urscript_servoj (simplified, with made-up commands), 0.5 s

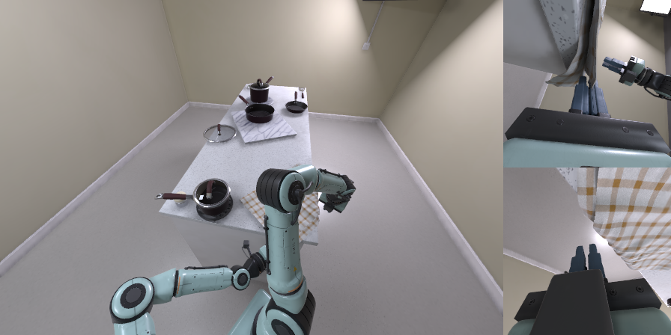R joints -9 25 -110 116 50 44 145, 30 -601 969, 2 -29 -96, 100 3 2, 10. L joints -12 84 47 119 -33 -29 -147, 98 -363 920, -21 -97 -14, -3 -14 99, 5. Torso joints 332. Camera 9 -61 1623, 48 -54 -69, -75 -67 0
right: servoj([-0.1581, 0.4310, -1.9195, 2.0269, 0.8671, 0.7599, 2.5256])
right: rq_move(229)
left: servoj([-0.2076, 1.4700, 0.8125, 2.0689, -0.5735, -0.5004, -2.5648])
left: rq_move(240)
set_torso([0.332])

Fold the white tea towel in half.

right: servoj([-0.4281, 0.6920, -2.2597, 2.3002, 0.8659, 1.0059, 2.6660])
right: rq_move(255)
left: servoj([-0.2088, 1.4698, 0.8115, 2.0691, -0.5725, -0.5021, -2.5656])
left: rq_move(255)
